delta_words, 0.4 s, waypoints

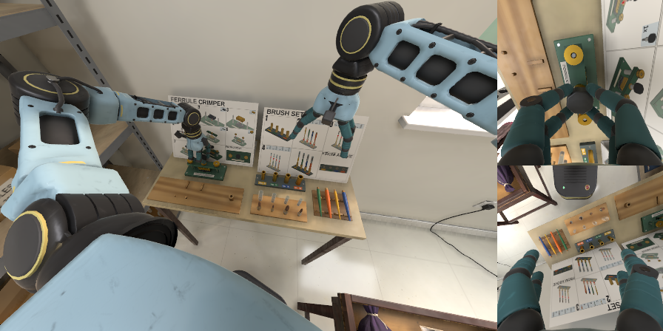R 184 293 319, 0 100 0, -86 0 51, 112, tips 19 -66 131, 19 66 131, -19 66 131, -19 -66 131. L -207 555 485, 0 100 0, 32 0 95, 17, tips 20 15 131, 19 -18 131, -19 -16 131, -19 16 131. Base. Camera 661, 0 78 62, 100 0 0

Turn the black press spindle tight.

R right 0 L up 1 cw 11 close 15t499494498i500510497m500507498r500491497 B500500500
